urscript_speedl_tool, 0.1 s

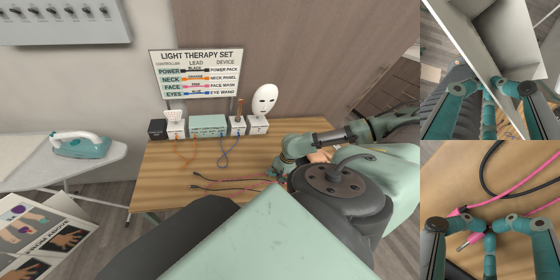R 331 630 331, 8 100 1, -50 3 87, 12, tips 0 -15 131, 11 6 131, -12 7 131. L -532 316 -59, -3 100 2, -82 -4 57, 0, tips 0 9 145, 5 -4 145, -5 -5 145. Base. Head -35 48. Camera 1483, 0 74 67, 100 0 0

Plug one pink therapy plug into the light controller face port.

speedl(in_tool([0.008, -0.004, 0.016, 0.00, 0.00, 0.00]), a=5) # right
rq_move(231) # right
set_thumb([0.000, -0.025, 0.020]) # right
set_index([0.043, 0.025, 0.027]) # right
set_middle([-0.027, 0.009, 0.029]) # right
speedl(in_tool([0.006, 0.000, 0.001, 0.00, 0.00, 0.00]), a=5) # left
rq_move(202) # left
set_thumb([0.000, 0.000, 0.000]) # left
set_index([0.000, 0.000, 0.000]) # left
set_middle([0.000, 0.000, 0.000]) # left
set_base([0.000, 0.000, 0.00])
set_head([0.00, 0.00])
